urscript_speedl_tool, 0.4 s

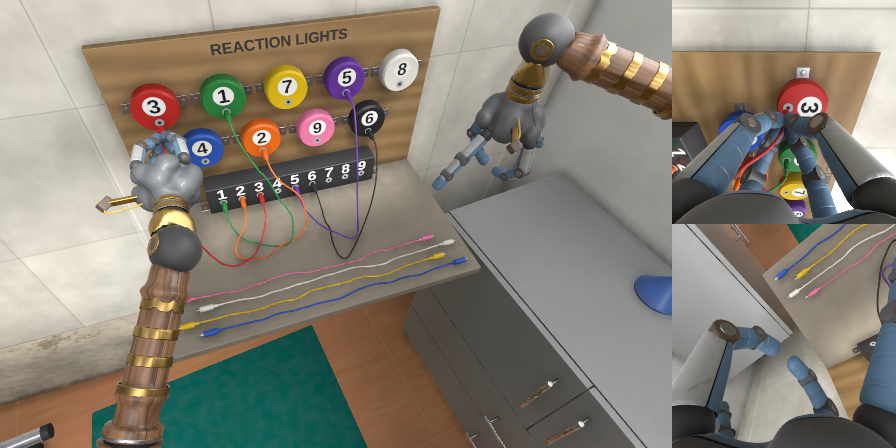R 356 588 662, 0 100 0, -49 0 87, 19, tips 0 -20 163, 146 0 157, 0 19 163, -146 0 157. L -331 545 659, -33 0 94, -67 -70 -23, 1, tips 0 10 179, 10 0 180, 0 -11 180, -11 0 180. Base. Camera 821, 3 77 64, 100 -4 0

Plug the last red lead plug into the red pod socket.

speedl(in_tool([0.000, 0.000, 0.000, 0.00, 0.00, 0.00]), a=5) # right
rq_move(230) # right
set_thumb([0.000, 0.000, 0.000]) # right
set_index([0.000, 0.000, 0.000]) # right
set_middle([0.000, 0.000, 0.000]) # right
set_ring([0.000, 0.000, 0.000]) # right
speedl(in_tool([-0.003, 0.004, 0.021, -0.01, -0.01, 0.01]), a=5) # left
rq_move(255) # left
set_thumb([0.000, 0.000, 0.000]) # left
set_index([0.000, 0.000, 0.000]) # left
set_middle([0.000, 0.000, 0.000]) # left
set_ring([0.000, 0.000, 0.000]) # left
set_base([0.000, 0.000, 0.000])
